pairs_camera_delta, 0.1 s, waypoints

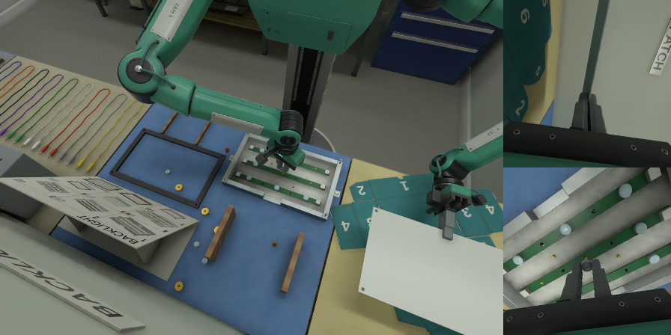R 104 0 838, 3 49 87, -72 -59 36, 16. L 489 170 636, -37 81 -44, -3 -49 -87, 1. Base. Camera 1549, -3 -49 -87

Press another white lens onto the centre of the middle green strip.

R: position x=+1 y=+1 z=+1 rotation rx=-0.1 ry=+0.0 rz=+0.1 grip=-16 | L: position x=+0 y=-1 z=+0 rotation rx=-0.4 ry=-0.1 rz=+0.1 grip=-1 | base forward=+0 left=+0 turn_left=+0.0
